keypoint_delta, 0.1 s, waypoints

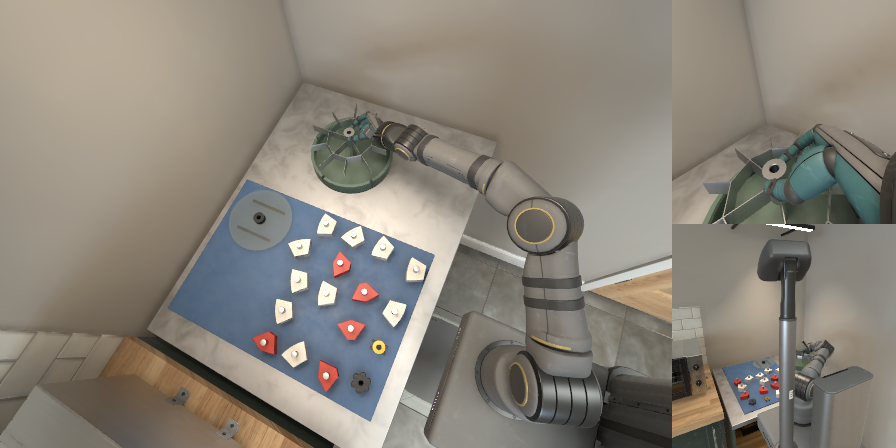R -35 726 544, -77 63 8, 12 2 99, 13, tips 12 22 104, 12 57 105, 5 38 52. Base. Camera 855, -10 93 36, 99 10 0

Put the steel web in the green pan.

R502506501498497510495496486t503518495i503483494m500499501 B501499500
